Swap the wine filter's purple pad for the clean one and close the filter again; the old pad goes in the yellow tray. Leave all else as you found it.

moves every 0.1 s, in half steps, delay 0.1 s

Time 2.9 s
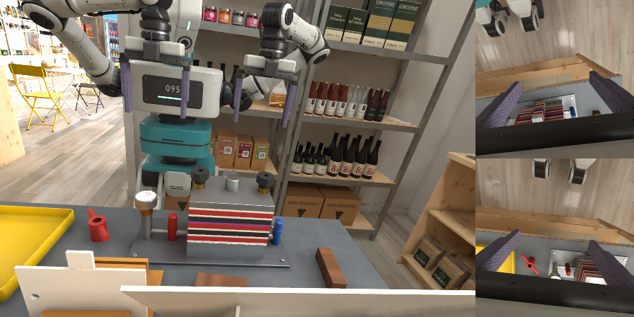C523 R452543406500600500600500504128e380488425 L522544418500600500600500504128e566487477

hold
R500494500 L500494500
R500482500e500482500 L500482500e500482500
R500466500e500464500 L500466500e500464500
R500454500e500456500 L500454500e500456500
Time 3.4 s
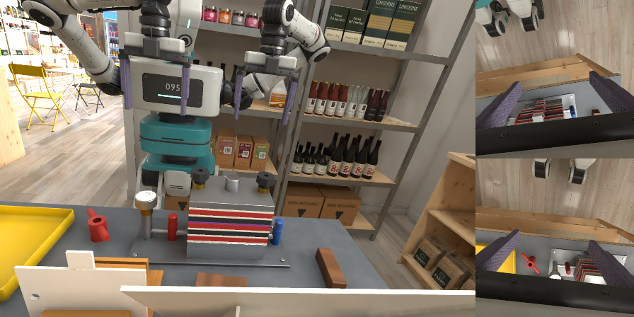C523 R452540406500600500600500504128e380487425 L522541417500600500600500504128e566486477

R500450500e502456500 L500450500e498456500
R500454500e502458500 L500454500e498456500
R500458500e502458500 L500458500e500458500
R500462500e500460500 L500462500e500460500
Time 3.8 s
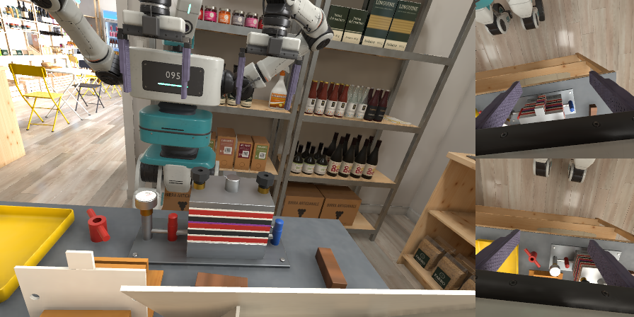C523 R452528406500600500600500504128e380474425 L522529418500600500600500504128e566473477

R500472500e498464498 L500472500e502464498
R500488500e498478498 L500488500e504478499
L500498500
hold
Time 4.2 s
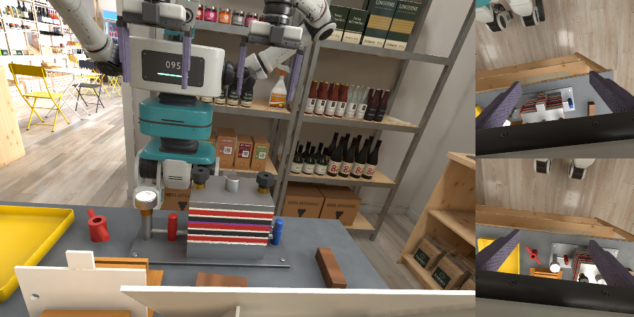C523 R452524406500600500600500504128e380469425 L522525418500600500600500504128e566468477

R500498500
hold
hold
B501500496
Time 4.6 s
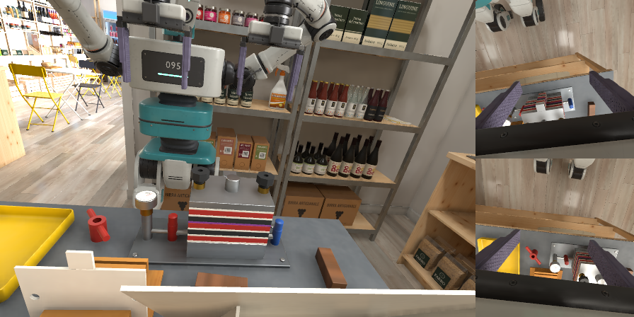C523 R452524406500600500600500504128e380469425 L522525418500600500600500504128e566469477

B502500488
B503500478
B504500470
R498500500 L498500500 B505500462
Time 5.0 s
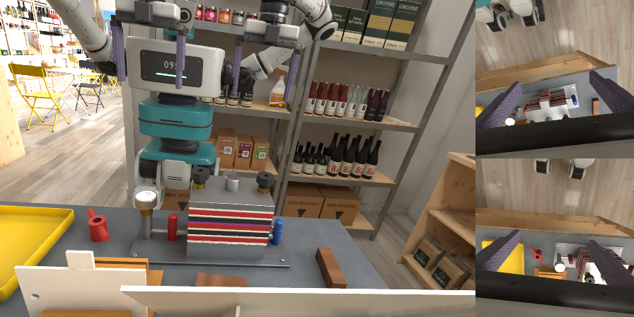C523 R447524405500600500600500499128e378469427 L518525413500600500600500499128e565469472

B506500455
R498500500 L498500498 B507499448
B509499442
B509500436
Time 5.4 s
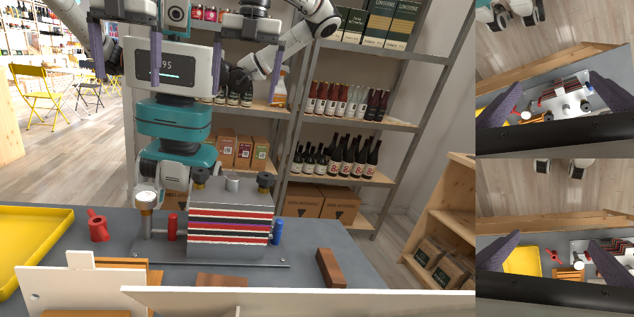C523 R433524403500600500599500484128e368469434 L504525401500600500599500484128e560468453

B510500431
B510499427
B511499424
B511499422
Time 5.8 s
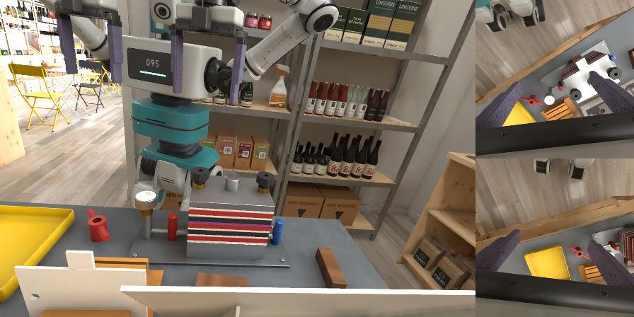C523 R412524404500600500593500463128e356469448 L481525386500600500593500463128e548468426

B511499421
B511499420
B511499421
B511499423
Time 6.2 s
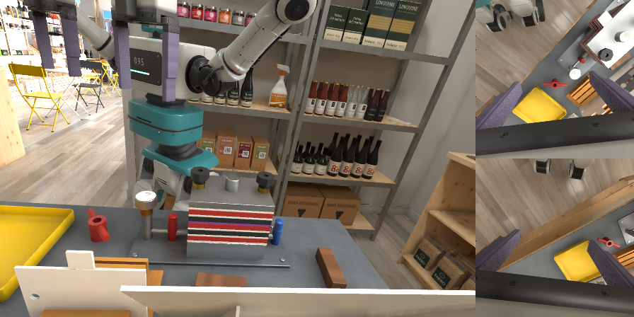C523 R389524411500600500581500441128e345469467 L451525376500600500581500441128e526468399

B510500425
B510500429
B509499434
B509499439
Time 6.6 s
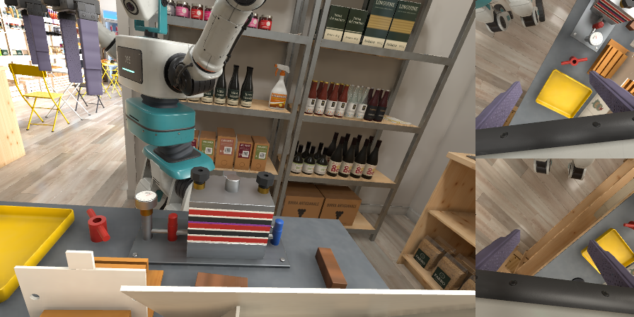C523 R371524422500600500566500424128e341469487 L423525374500600500566500425128e500468378

B508500444
B507500451
B506500458
B505500466
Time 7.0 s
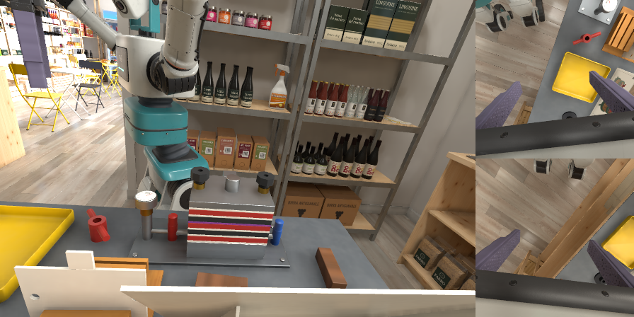C523 R359524432500600500552500415128e340469503 L402525377500600500552500415128e478468368

B503500474
L502500500 B502500483
R502500498 L504500499 B501500492
L502500498 B497500498
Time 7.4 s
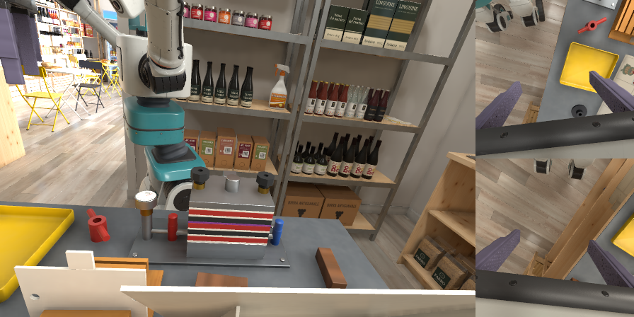C523 R354524437500600500546500411128e341469510 L394525379500600500546500411128e467469363

B488500499
B476500497
B464500496
B455500495
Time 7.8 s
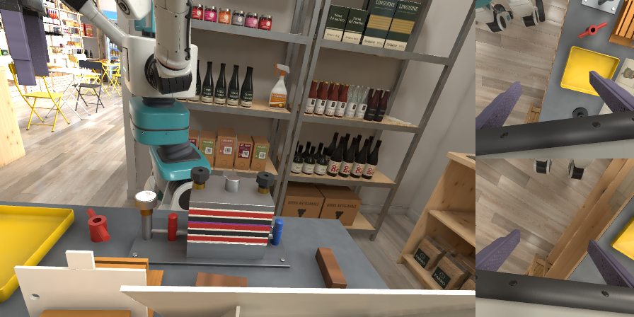C523 R360525441500600500545500411128e346470513 L400525382500600500545500411128e471469366

B447500494
B441500493
B438500493
B437501493
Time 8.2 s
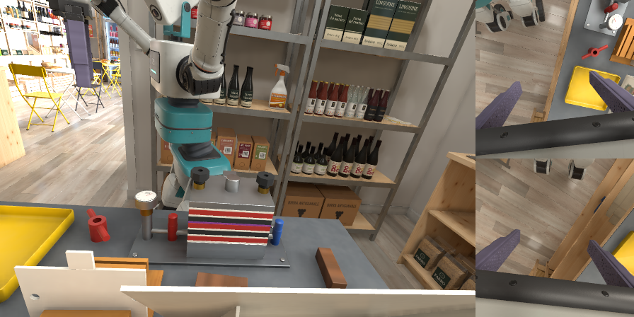C523 R381524454500600500544500410128e367469525 L420525394500600500544500410128e489469376

B439501493
B443500494
B448500494
B456500495
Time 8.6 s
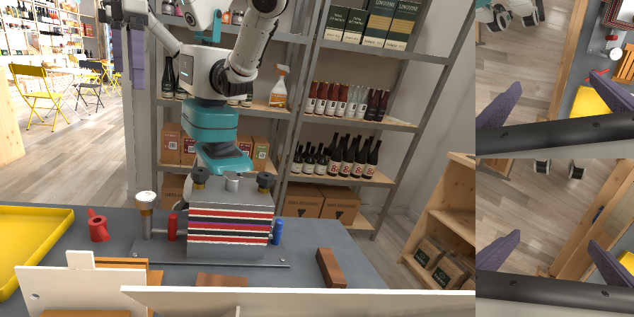C523 R405524467500600500542500409128e392469539 L442525406500600500542500409128e512469387

B466500496
B477500498
B489500499
B498500502
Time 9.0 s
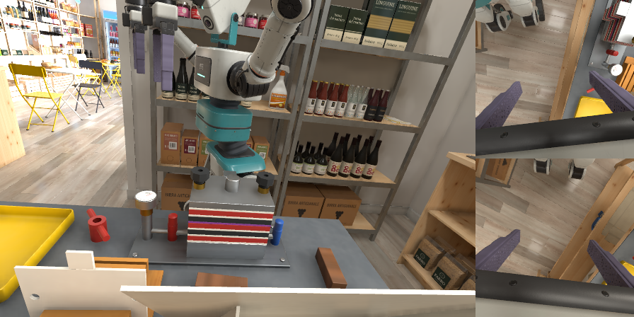C523 R418524474500600500541500409128e408469547 L454525413500600500541500409128e526469393

B501500507
B502500514
B502500522
B502500530
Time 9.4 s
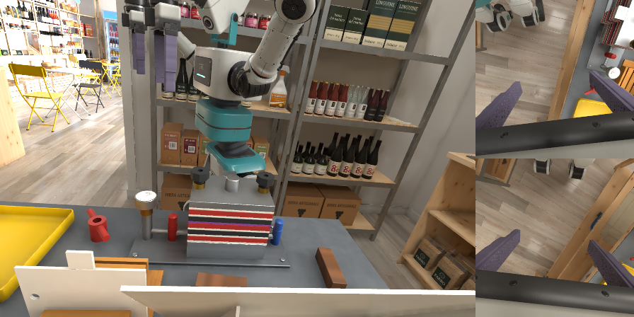C523 R418524470500600500544500410128e407469545 L456525411500600500544500410128e528469394

R500500498 B503500536
L502500498 B504501542
B504501548
B504500554
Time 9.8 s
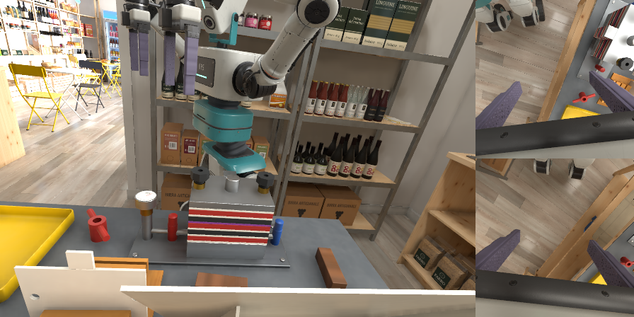C523 R422524460500600500554500416128e402469533 L467525405500600500554500416128e539469396

B505500560
R500500500 B506500565
R500500498 B507500569
B507501572
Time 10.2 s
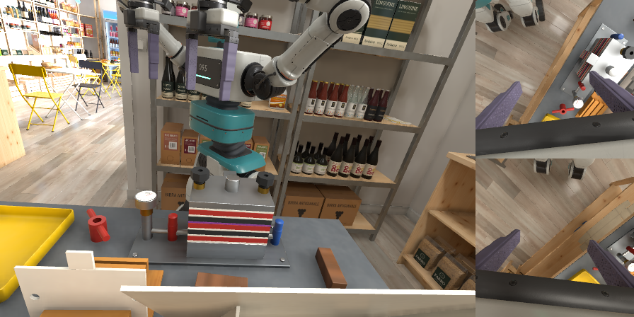C523 R431524444500600500569500428128e398469513 L486525400500600500569500428128e558469404

B507501575
L502500500 B507500578
B507500580
B508501581
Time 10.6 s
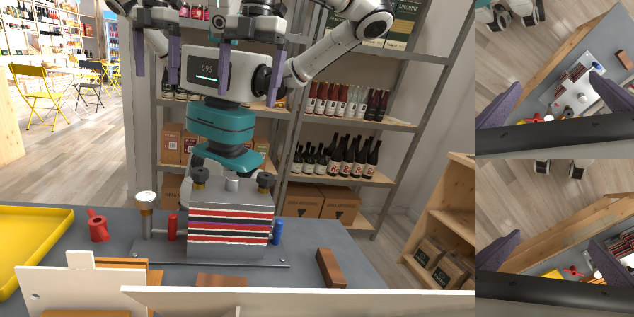C523 R449524426500600500586500449128e399469481 L514525398500600500586500449128e584469423

B508501581
B508501581
B507500580
B507500579
